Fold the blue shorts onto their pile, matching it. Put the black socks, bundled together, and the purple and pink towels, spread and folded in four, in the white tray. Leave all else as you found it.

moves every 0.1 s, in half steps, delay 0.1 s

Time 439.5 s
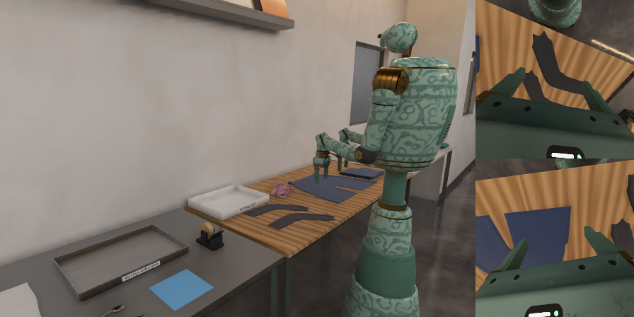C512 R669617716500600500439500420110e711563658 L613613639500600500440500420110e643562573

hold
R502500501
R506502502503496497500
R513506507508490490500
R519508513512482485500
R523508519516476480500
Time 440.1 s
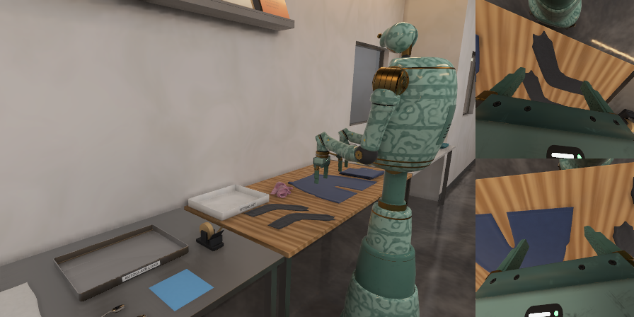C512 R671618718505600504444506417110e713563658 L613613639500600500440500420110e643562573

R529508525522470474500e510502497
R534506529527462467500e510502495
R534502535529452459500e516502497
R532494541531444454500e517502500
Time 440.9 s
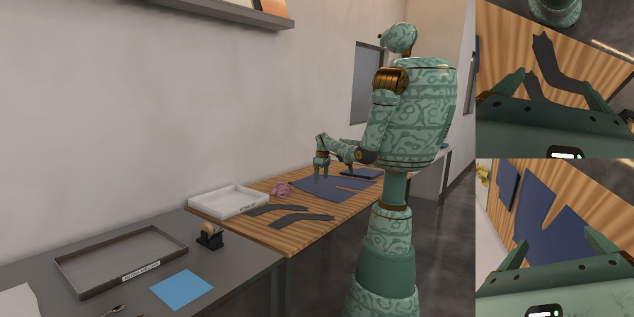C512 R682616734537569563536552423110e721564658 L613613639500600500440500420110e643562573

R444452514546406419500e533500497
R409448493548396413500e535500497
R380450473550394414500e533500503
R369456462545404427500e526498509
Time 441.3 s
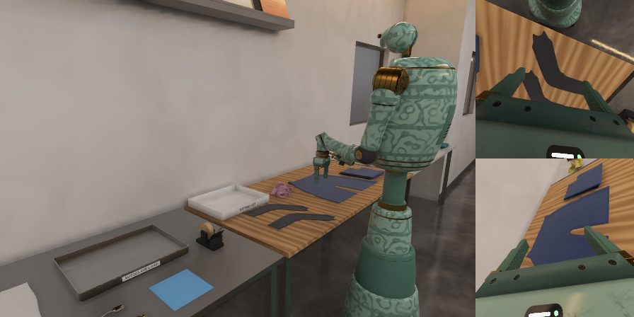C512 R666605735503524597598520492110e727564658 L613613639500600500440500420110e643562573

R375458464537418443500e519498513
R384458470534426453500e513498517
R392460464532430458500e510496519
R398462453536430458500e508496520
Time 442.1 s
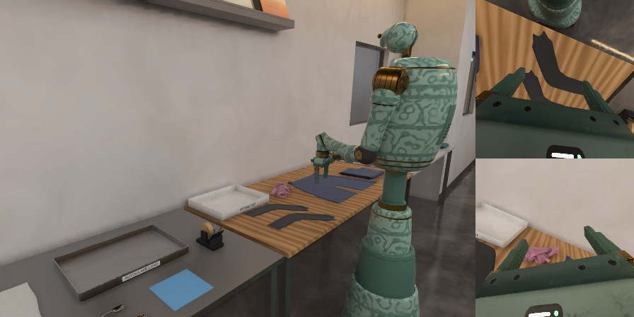C512 R619591713415509552533432565110e731563664 L613613639500600500440500420110e643562573

R466506416549432458500
R483514416552432461500e509494529
R499522423551432463500e510492533
R515528433551434463500e507492528
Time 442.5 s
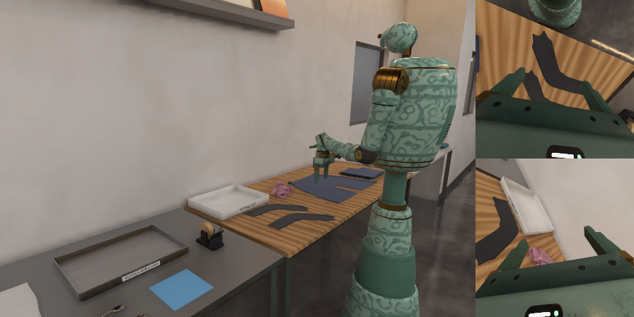C512 R613595694404527511479409536110e733562668 L613613639500600500440500420110e643562573

R529532440551436465500e507494524
R541536451551436465500e505494521
R553538464548436466500e503494520
R561536477545438467500e503494520
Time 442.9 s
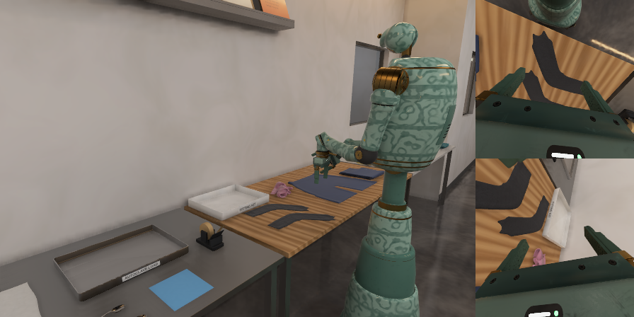C512 R621603682418555482449416481110e734561672 L613613639500600500440500420110e643562573

R565534491545442469500e502494518
R570530501543444468500e503494516
R571524510538448469500e501496515
R569518520536450470500e501496515
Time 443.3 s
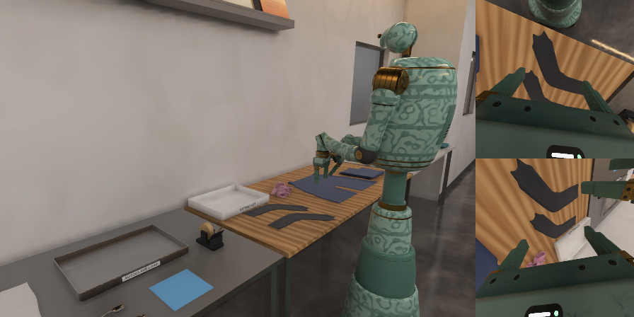C512 R636612680445580474451444433110e736560675 L613613639500600500440500420110e643562573

R565512525533454471500e499496515
R563508531531458473500e500496513
R558502533526460475500e500496511
R554498534523464476500e499496510
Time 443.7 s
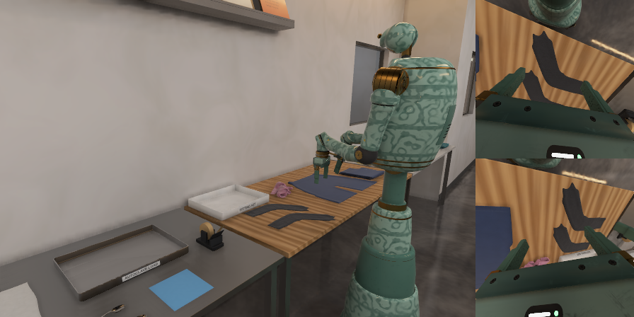C512 R651615686472594482470474408110e736559678 L613613639500600500440500420110e643562573

R547494534523470478500e499496508
R539492533519474481500e499496508
R534492529515478482500e497498508
R529492525514482486500e498498506
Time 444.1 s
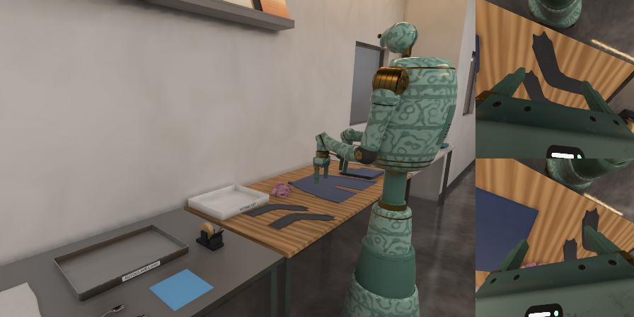C512 R662614693491599493490492401110e737558679 L613613639500600500440500420110e643562573

R523492519510486489500e501498504
R517496512507490492500e499500502
R510498508504494495500
R503498503501496496500
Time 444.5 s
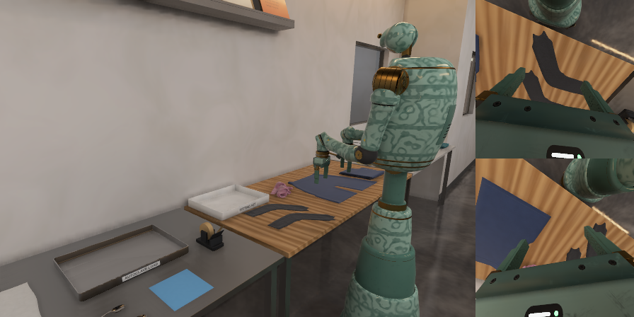C512 R666613697499600500500500400110e737558680 L613613639500600500440500420110e643562573

hold
hold
hold
hold
hold
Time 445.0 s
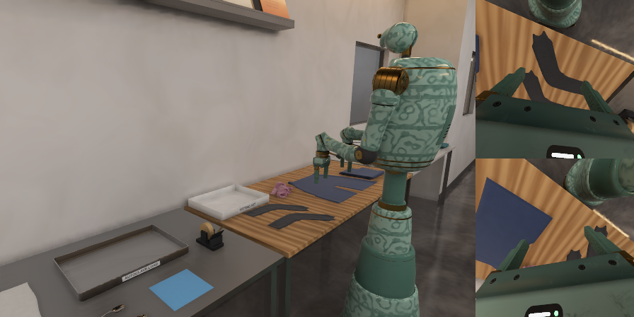C512 R667613697500600500501500400110e737558680 L613613639500600500440500420110e643562573

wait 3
R491488488500494500500 L485488501502502501500
R481476474500488500493 L468474501505504504493
R469464462502480501500 L450462504506506506500
R458454449500474500495 L437454505508508507495
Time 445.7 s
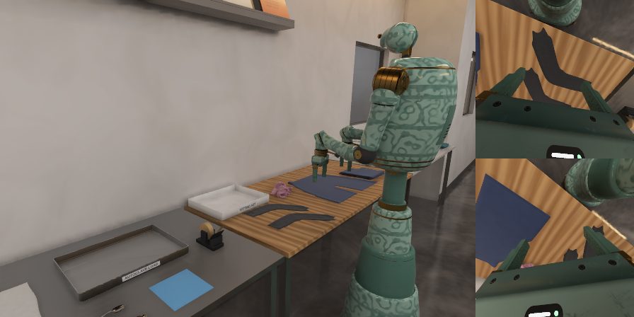C512 R664609694500600500508500400103e733559680 L608609639498600502438500422103e640562574

R455450446500474500500 L432448506508508507500
R457450447500472500495 L430448505508510507495
R457450447500472500500 L430448505508510507500
R455450446500472500495e444498502 L432448506508508507495
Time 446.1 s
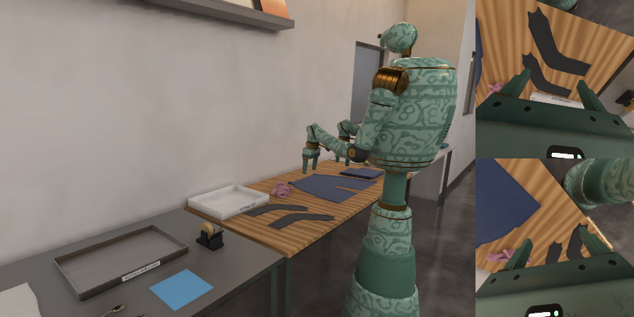C512 R654598682500600500529500404093e723560678 L593598641493599509432502426093e632559575

R454450445500472500500e441482536 L432448508510508508500
R455452446500472500495e437466565 L432448506510508508495
R457452447498472499500e430452573 L430448505508508507500
R460450446498472499495e422444564 L432448506508510507495
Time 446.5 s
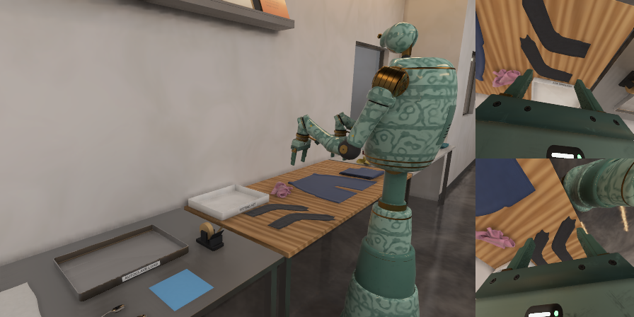C512 R644587669499600501549501413083e708553689 L578586642489598517428503431083e622556577

R460450446498472499500e417438554 L432446506508510507500
R458450445498472499495e414434540 L432446506510508508495
R458450445498474499500e415436523 L430448505510508508500
R458450445498474499495e420442504 L432448506510508508495
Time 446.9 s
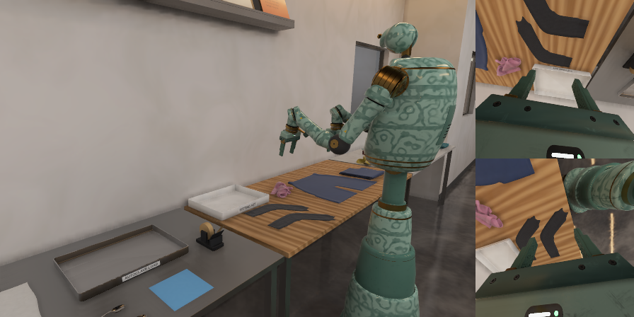C512 R634576658500600501567501426073e689539697 L562574644485596524423504437073e611550579

R457450447498472499500 L432446506507508509500
R457450447497472501495 L434446506507510509495
R458450445497472501500e432450476 L432446506510510508500
R460452446500474500500 L437448505510508508500
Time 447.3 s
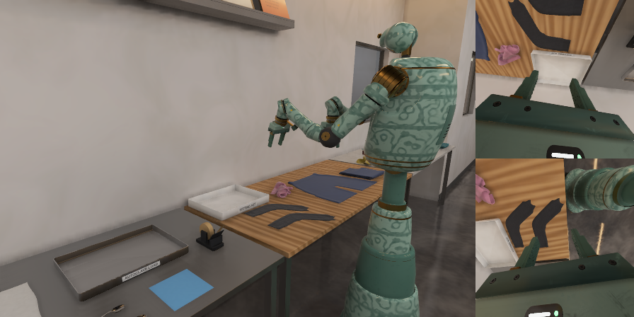C512 R625565646500600500581500441063e673528693 L547562645481593531418503443063e600541580

R467462456500478500500 L450458504506506506500
R478472471500484500500 L465472503505504504500
R491484488 L482484502
R499496497497498501497 L497494501501500503497
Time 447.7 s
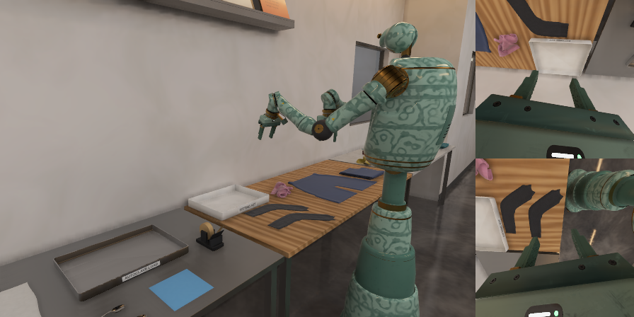C512 R618558637500600500589500454063e665522689 L536555646480591537416503446063e595535581

hold
hold
R501498498
hold
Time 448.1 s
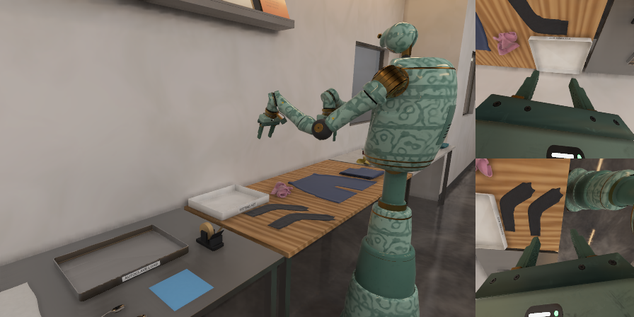C512 R618558638500600499589500454060e665522689 L536554646479591537416502446060e595536581

hold
R502500501
hold
hold
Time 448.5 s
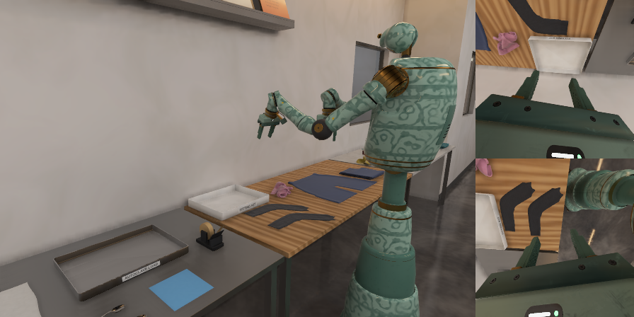C512 R618558637500600499589500454060e665522689 L536555646479591537416502446060e595536581

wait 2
R500506500e495492509 L500506500e497506497
R500516500e492486516 L500514500e495514496
R502522501e492490516 L500522500e497522497
R500526500e493500514 L500528500e497528497
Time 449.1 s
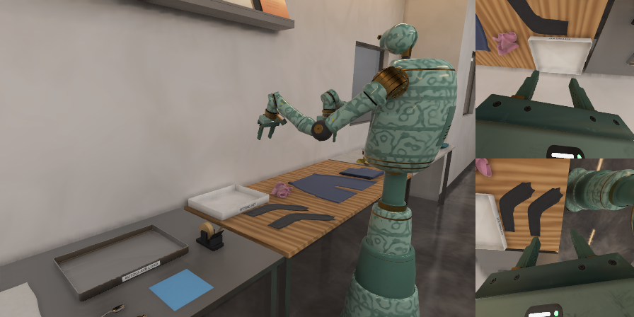C512 R618560638500600499589500454060e664521691 L536557646479591537416502446060e595539580

R501534498e492508510 L503534499e497536497
R503542499e494516511 L503540499e499540497
R502546501e495520509 L501548498e499542496
R502548501e495524507 L501550498e499542496
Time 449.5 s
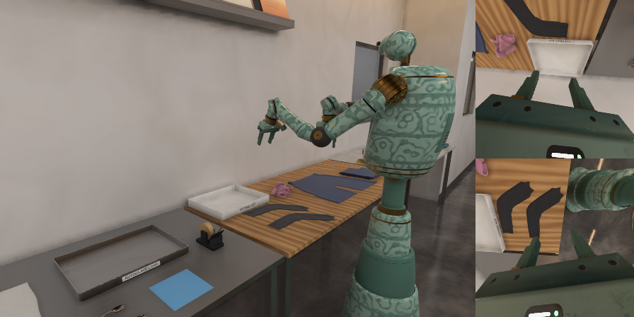C512 R618569637500600499589500454060e663524694 L536566646479591537416502446060e595547579

R500542500e496524505 L500542500e499540497
R500536500e494524504 L500536500e496538499
R502538501e494526504 L500536500e496540499
R503538499e494528504 L502538501e496540501
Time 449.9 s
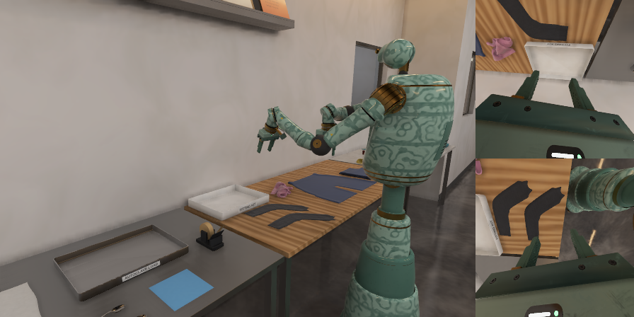C512 R618579638500600499589500454060e662530695 L536576646479591537416502446060e594556579

R501540498e495528502 L502540501e498542499
R500538500e495528502 L502538501e498540499
R500534500e495526502 L500534500e496538499
R502538501e495528502 L501538498e496540499
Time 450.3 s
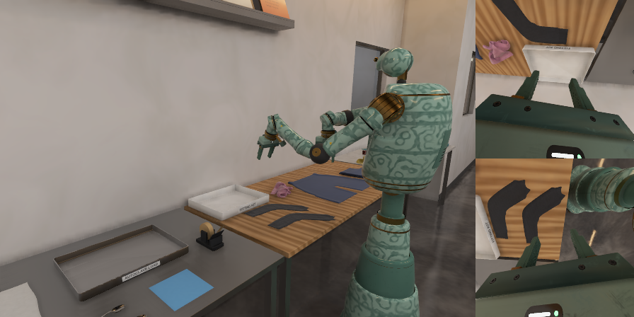C512 R618587638500600499589500454060e661536696 L536584646479591537416502446060e594565578

R503540499e495530502 L501540498e496542499
R501538498e493528502 L500536500e496540501
R500536500e493528502 L500536500e496540501
R500536500e494530504 L501538498e496540499
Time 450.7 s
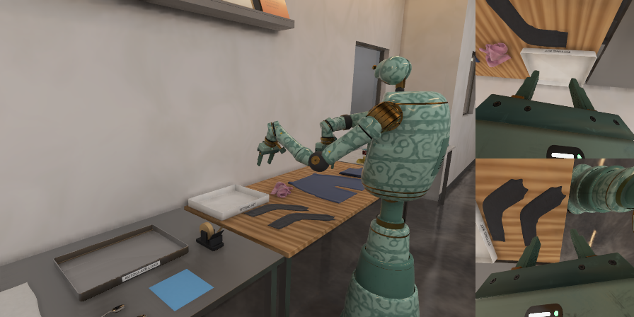C512 R618596637499600499589500454060e660542697 L536593646479591537416502446060e593575578

R502538501e494530504 L503538499e496540499
R502536501e492528504 L502536501e496540501
R500538500e493530502 L500540500501500498500e494540500
R500540500e493532502 L500540500e494542498
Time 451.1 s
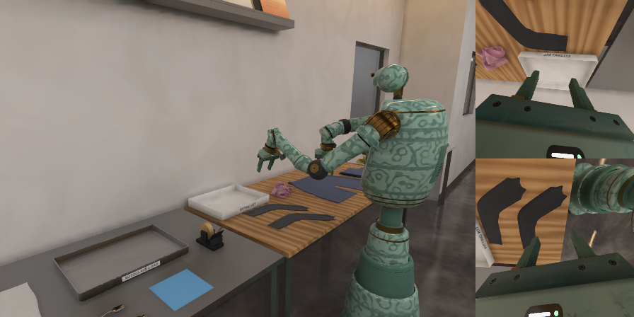C512 R618605638499600499589500454060e659549698 L536602646479591537416502446060e592584578

R500542500e492532504 L500540500e494544498
R503542499501500498500e492534504 L503542499e494546498
R503538499e490532503 L503540499e494546498
R500538500500500500500e492530506 L500538500e494544498
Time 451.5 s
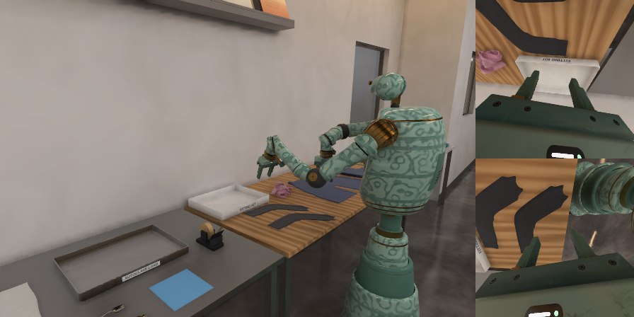C512 R618614638500600500589500454060e657557698 L536611646480591537416503446060e591594577

R500542500e492532506 L500542500e494542498
R502542501e492532506 L500542500e493542495
R502538501e492530506 L501538498e492542497
R500536500e490530505 L503536499e492542497
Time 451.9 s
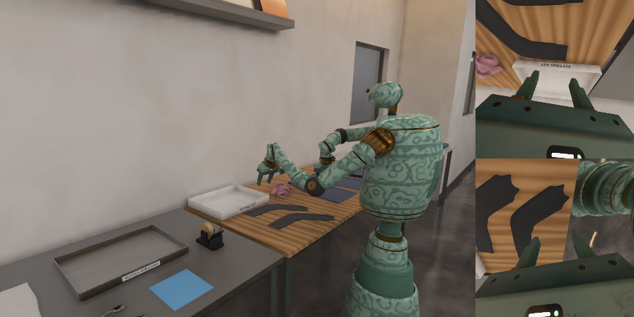C512 R618623638500600499589500454060e655563699 L536620646479591537416503446060e589604576

R501538498e490528505 L502538501e491542497
R503540499e490528505 L500538500e491542497
R500536500e490526505 L500536500e491540495
R500536500e488526504 L503538499e490540492
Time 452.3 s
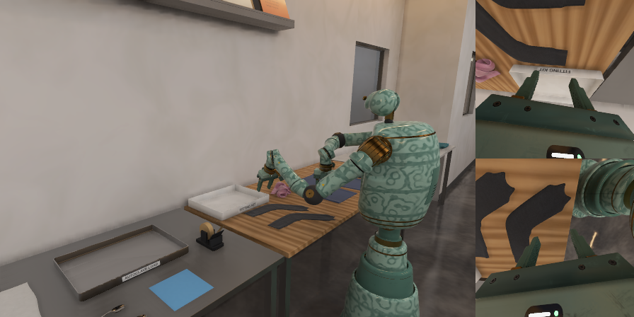C512 R618632638500600499589500454060e653570700 L536629646479591537416503446060e588613575

R502534501e488522504 L503534499e486538493
R503530499e487520506 L500528500e483536494
R501520498e489512502 L500518500e483526494
R501512498e491500501 L501512498e486514491
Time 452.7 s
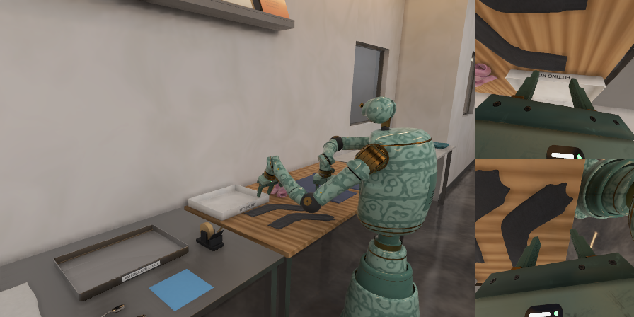C512 R618639638500600499589500454060e650574701 L536636646479591537416503446060e584621574

Re496492499 Le491502490
R503502499 L503500499
hold
hold
